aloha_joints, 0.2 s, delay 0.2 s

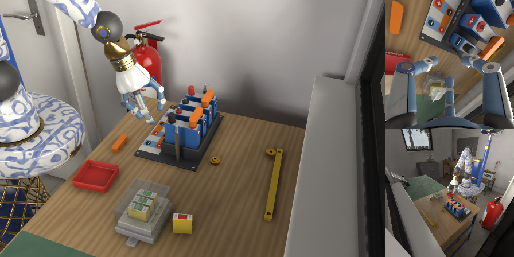R joints 11 4 26 126 -5 31 18, 460 96 161, 33 7 -94, 95 -1 33, 52, tips 0 -34 146, 29 17 146, -29 17 146. Torso joints 483. Base. Camera 825 -586 692, -26 75 -61, 94 33 0
[0.190, 0.065, 0.445, 2.206, -0.081, 0.538, 0.307, 0.36, 0.000, -0.034, 0.146, 0.029, 0.017, 0.146, -0.029, 0.017, 0.146, 0.483, 0.000, 0.000, 0.000]

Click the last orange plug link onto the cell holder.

[0.106, 0.145, 0.466, 2.364, -0.137, 0.550, 0.454, 0.37, 0.000, -0.034, 0.146, 0.029, 0.016, 0.146, -0.029, 0.017, 0.146, 0.483, 0.000, 0.000, 0.000]
